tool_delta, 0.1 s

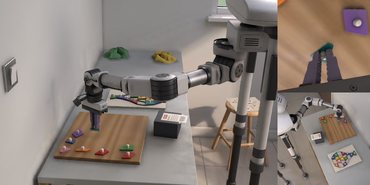R -178 780 1511, 1 100 0, -77 1 63, 11. Base. Camera 851, 1 38 92, 100 -2 0

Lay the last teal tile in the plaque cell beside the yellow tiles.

R455510492500500504495 B500500500
